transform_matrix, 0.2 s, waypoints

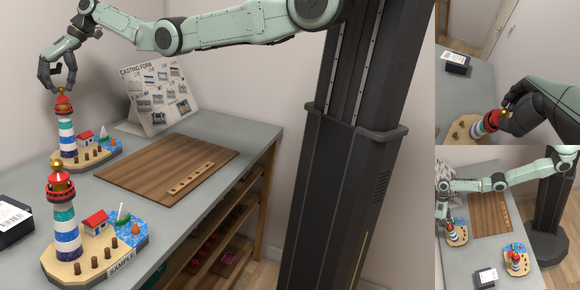R 489 -657 278, 0 0 -100, 100 -3 0, 24, tips 20 34 149, 31 78 150, 8 78 150, -13 48 80. Base. Camera 692 549 634, -51 -74 -43, -84 54 6
matrix: 0.028 1.000 0.001 0.489 1.000 -0.028 -0.004 -0.657 -0.004 0.001 -1.000 0.278; gripper: 0.024; thumb: 0.020 0.034 0.149; index: 0.031 0.078 0.150; middle: 0.008 0.078 0.150; ring: -0.013 0.048 0.080
base: 0.000 0.000 0.000

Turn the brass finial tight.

matrix: 0.080 0.997 0.001 0.488 0.997 -0.080 -0.004 -0.657 -0.004 0.001 -1.000 0.277; gripper: 0.004; thumb: 0.019 0.040 0.149; index: 0.031 0.072 0.150; middle: 0.008 0.073 0.150
